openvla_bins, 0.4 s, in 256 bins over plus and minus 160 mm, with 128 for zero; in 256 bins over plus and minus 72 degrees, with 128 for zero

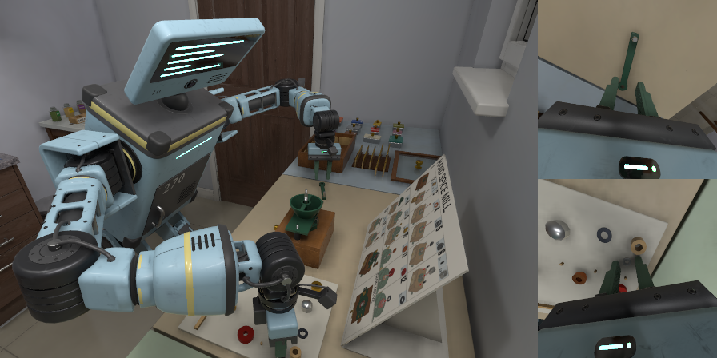R 20 314 575, 3 88 47, 11 47 -88, 26. L 198 -12 1102, 3 88 47, -100 -1 8, 30. Base. Camera 577, -3 -88 -48

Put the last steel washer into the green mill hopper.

128 132 131 128 128 128 61 128 128 128 128 128 128 70 128 128 128
